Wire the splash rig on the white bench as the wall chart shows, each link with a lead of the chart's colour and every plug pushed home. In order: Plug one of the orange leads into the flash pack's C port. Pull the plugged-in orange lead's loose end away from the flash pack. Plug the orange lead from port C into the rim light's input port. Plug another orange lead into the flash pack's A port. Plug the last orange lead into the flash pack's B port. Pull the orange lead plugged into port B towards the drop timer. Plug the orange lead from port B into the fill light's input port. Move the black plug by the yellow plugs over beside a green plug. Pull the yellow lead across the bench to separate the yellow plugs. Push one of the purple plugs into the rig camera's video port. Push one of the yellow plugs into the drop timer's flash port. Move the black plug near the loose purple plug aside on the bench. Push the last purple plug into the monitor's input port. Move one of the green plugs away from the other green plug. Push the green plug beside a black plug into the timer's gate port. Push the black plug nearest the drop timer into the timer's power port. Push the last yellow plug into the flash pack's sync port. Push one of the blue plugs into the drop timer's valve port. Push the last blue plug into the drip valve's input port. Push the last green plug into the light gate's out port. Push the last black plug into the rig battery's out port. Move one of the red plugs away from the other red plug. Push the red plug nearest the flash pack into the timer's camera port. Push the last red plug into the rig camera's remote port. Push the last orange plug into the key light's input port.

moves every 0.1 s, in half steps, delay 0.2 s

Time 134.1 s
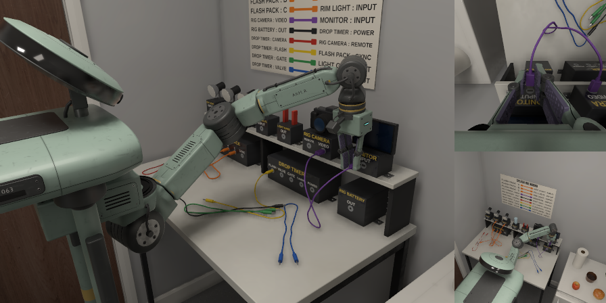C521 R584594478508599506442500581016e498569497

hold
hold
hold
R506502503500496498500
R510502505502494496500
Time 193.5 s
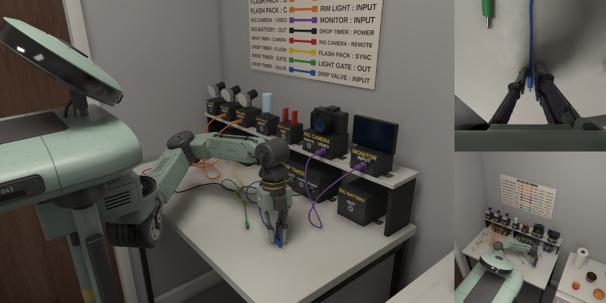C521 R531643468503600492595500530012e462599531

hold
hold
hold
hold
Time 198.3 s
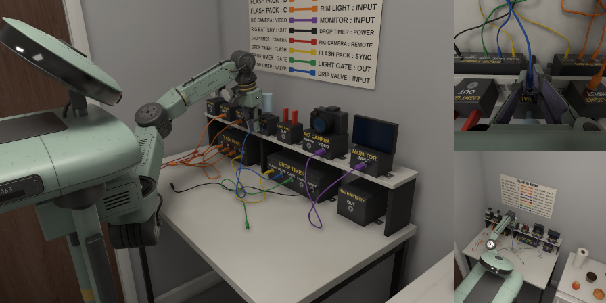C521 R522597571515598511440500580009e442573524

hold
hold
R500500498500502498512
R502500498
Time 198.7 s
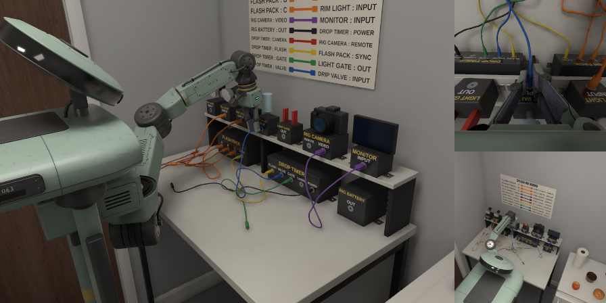C521 R522597571515598511440500580009e441573524

R502500500500500498500
hold
hold
hold
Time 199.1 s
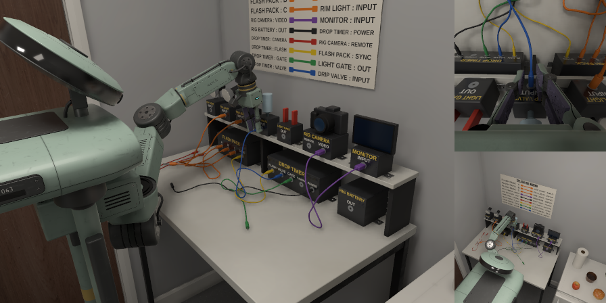C521 R523597571516598511440500580022e440574524

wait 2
R494486495
R485472488500502500500
R471468471500508500500
R461476450500520502500e451488491
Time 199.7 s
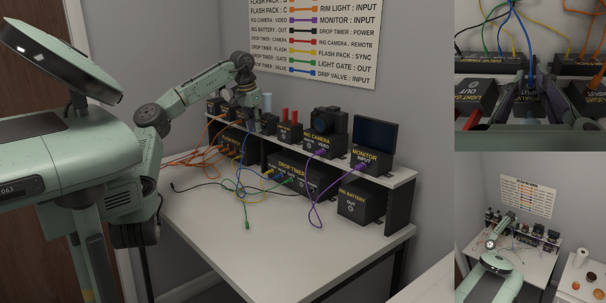C521 R522596570516598511440501580022e440573524

R468502422500542502500e442504498
R479530397498564504500e441522504
R486546388497578506500
R490550386497580506500
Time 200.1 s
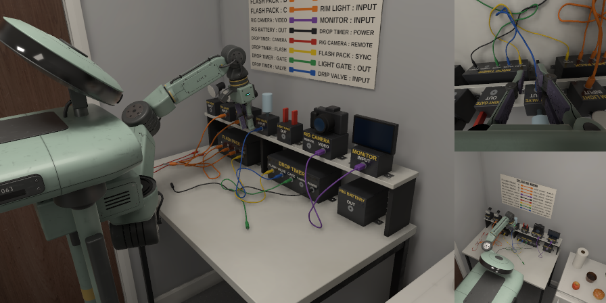C521 R515591560517598509454500589022e430572523

R494550391497578506500e484544516
R494552391497580506500e496544518
R494554389499584506500e502544518
R496556391500582504500e499520508
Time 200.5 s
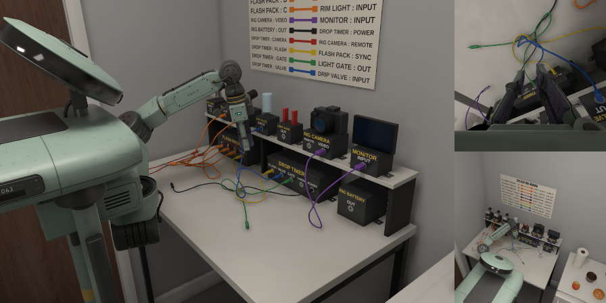C521 R513602536516599500511499599022e423580526

R495560395500580504500e505516507
R495564399502580504500e517526512
R496572405502580504500e519514508
R496578411502580504500e527520511
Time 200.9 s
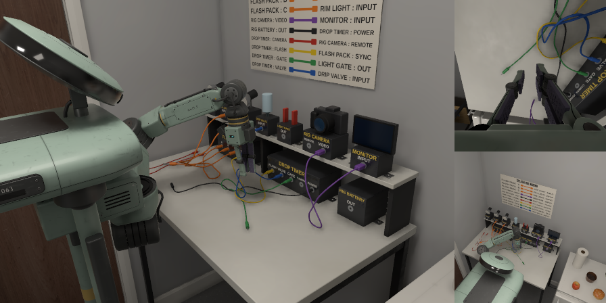C521 R512614512510599493567499575022e423586528

R497572437502570502500e530540517
R498564464502560500500e526548517
R498546484500540500500e515536510
R499530494500518500500
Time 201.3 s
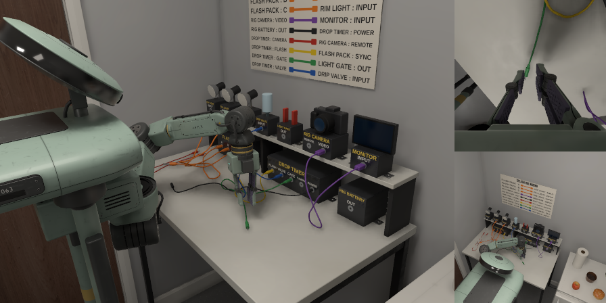C521 R511630494502600492597500526022e428592531

R500516498
R502508500
hold
hold
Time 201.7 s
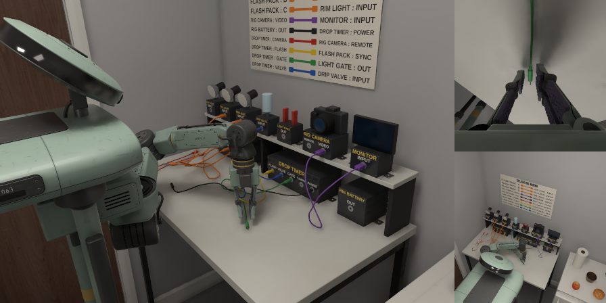C521 R511638491501600492600500507022e430598532

hold
R498506500
R500514502
R500516502
R500516500
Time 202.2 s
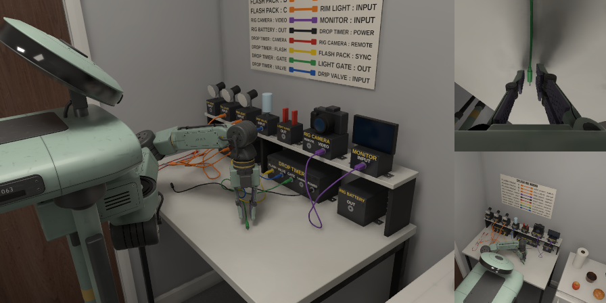C521 R511638492501600492600500507022e430598532

R500516500
R500514500500502500478
R500508500
R500504500
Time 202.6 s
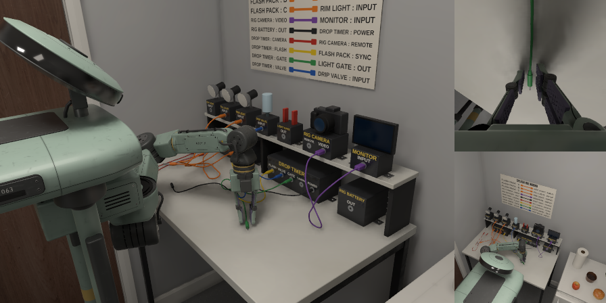C521 R511642492501600492600500507022e430600533

hold
hold
hold
hold
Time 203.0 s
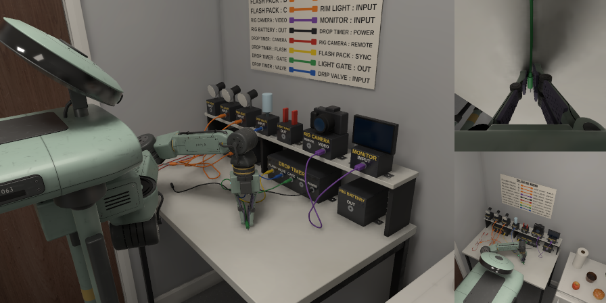C521 R511643492501600492600500506010e430601533

R502486500
R504466502500496500500e502476496
R505442509500478502500e499456492
R506424517500456502500e496440485
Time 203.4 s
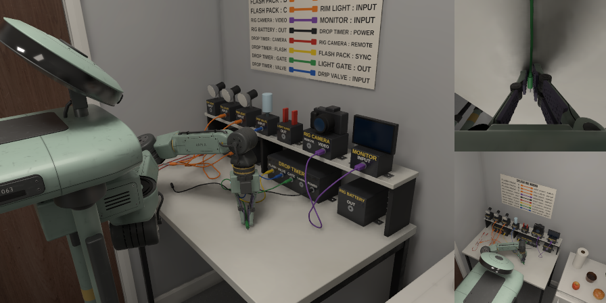C521 R511642492501600492600500506010e430601533

R511404527500432500500e488428479
R512396540500416500500e483418470
R512394554500408500500e480414464
R513402566500406500500e488426464
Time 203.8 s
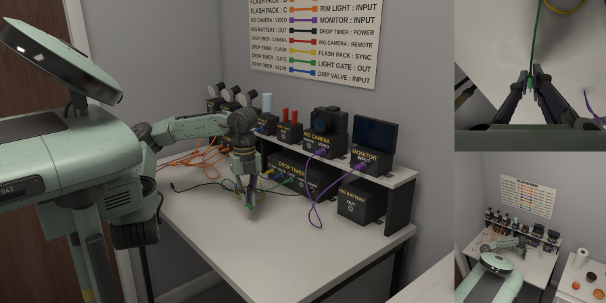C521 R513626495503600493593500537009e429588530

R514410578500404500500e501452476
R515420586500406500500e512464483
R524428595502406500500e529472489
R532444596502408500500e543474491
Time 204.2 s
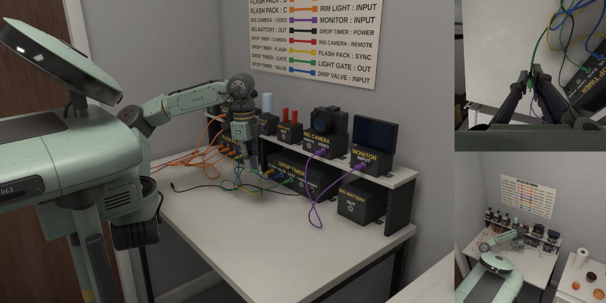C521 R515604509507600496546501589009e427573523

R552470596502408500500e563488499
R566496592502410500500
R564516573504430500500
R551522550504456500500
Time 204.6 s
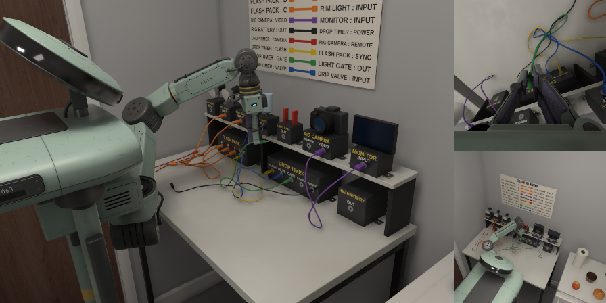C521 R523591530508600500477502597009e436568521

R535520532504478498500
R522516518502494498500
R513512511
hold
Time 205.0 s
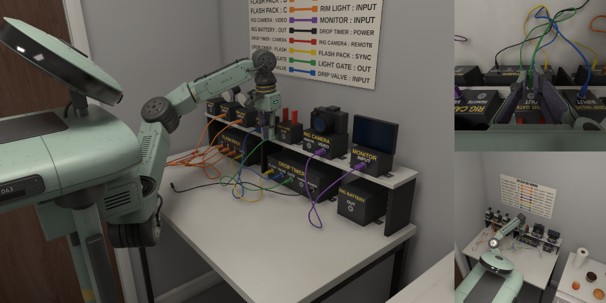C521 R534595542506600504442500582009e448568521

R502504500
hold
hold
hold
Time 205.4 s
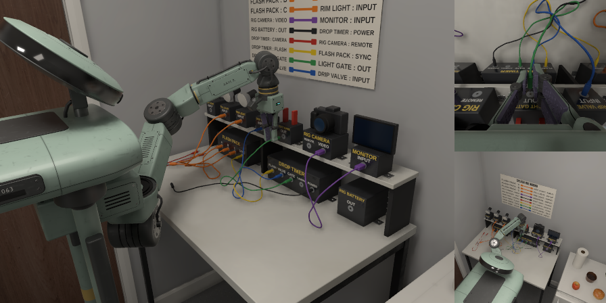C521 R535596543507600505442500581009e450569522

R504500502500498500500
R508500505
R508500505500498502500
R507500507500498500500
R509500507505500494500
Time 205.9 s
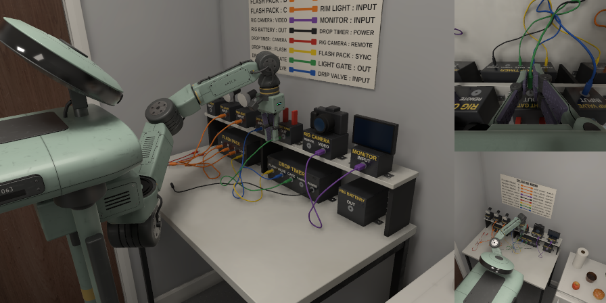C521 R537596544507600504441500581009e451570522

R509502507507500491500
R511502507509500489500e485512508
R513500509509500487500e487516511
R515498510e493512507
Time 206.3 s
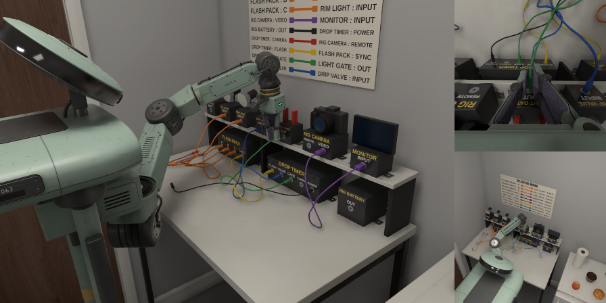C521 R538597545510599508441500581009e451570522

R519498512505500492500
R517500510
hold
R504500502500500498500
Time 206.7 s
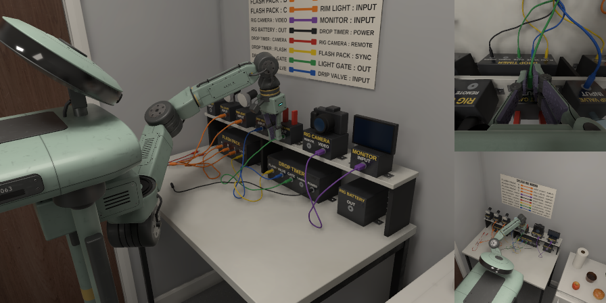C521 R539596546514599511441499581009e450572523

R498500498
hold
R498500498500500500500
hold
hold
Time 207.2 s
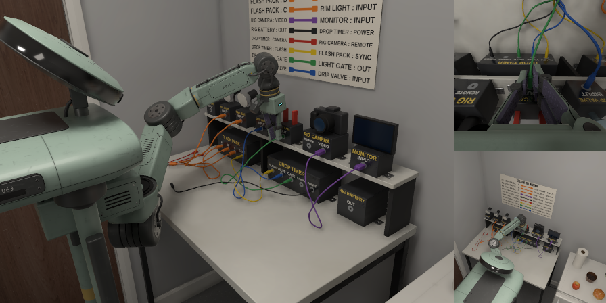C521 R539597546514598511441500581009e449572523

R500500498500500500512
R500500500500500498500
hold
R500502500
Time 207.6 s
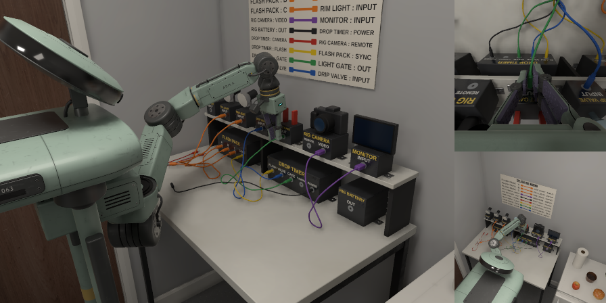C521 R539597546514598511441500580010e449572523

hold
R500500500
hold
hold
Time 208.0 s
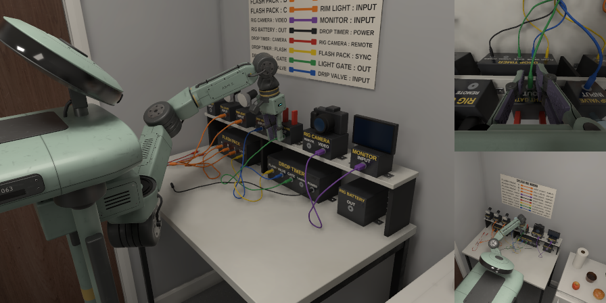C521 R539597546515598511441500580022e449572524

hold
R494486495
R485472490
R464468482
R440474479e440486494
R411498490500494500500e412496496
